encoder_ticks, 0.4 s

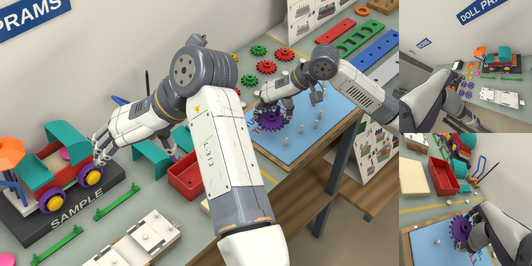R joints -18 23 39 125 43 -83 -14, 365 -450 75, 1 0 -100, 100 -2 1, 44, tips 15 6 125, 15 85 126, 6 45 63, -10 43 56, -22 41 51. L joints 99 13 -70 79 61 -97 60, 624 -2 420, 0 0 -100, -100 0 0, 96, tips 15 12 123, 21 -106 124, 4 -106 125, -13 -107 122, -28 -104 102. Torso joints 723. Base. Camera 484 548 1074, 5 -68 -73, -100 -9 1
1841,2310,2490,3470,2539,1101,1892,44,15,6,125,15,85,126,6,45,63,-10,43,56,-22,41,51,3179,2191,1255,2952,2741,941,2732,96,15,12,123,21,-106,124,4,-106,125,-13,-107,122,-28,-104,102,723,0,0,2048

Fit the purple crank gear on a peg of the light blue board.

1806,2286,2501,3485,2543,1118,1877,29,16,17,124,16,74,125,6,45,63,-10,43,56,-21,41,51,3179,2191,1255,2953,2741,941,2733,96,15,12,123,21,-106,124,4,-106,125,-13,-107,122,-28,-104,102,723,0,0,2048
